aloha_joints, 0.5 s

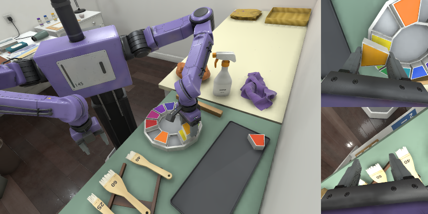R joints 119 26 62 119 86 77 -132, 381 -45 983, 0 0 -100, -22 97 0, 67. L joints 137 70 32 120 71 86 -63, 426 329 959, 0 1 -100, -98 -19 0, 58. Torso joints 787. Base. Camera 852 141 1534, -71 14 -69, 30 94 -12
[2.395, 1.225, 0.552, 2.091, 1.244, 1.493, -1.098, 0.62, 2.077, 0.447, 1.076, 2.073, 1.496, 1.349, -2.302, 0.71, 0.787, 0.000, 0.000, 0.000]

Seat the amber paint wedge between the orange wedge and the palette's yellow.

[2.286, 1.080, 0.628, 2.174, 1.297, 1.366, -1.290, 0.55, 2.077, 0.446, 1.077, 2.073, 1.496, 1.349, -2.301, 0.72, 0.787, 0.000, 0.000, 0.000]
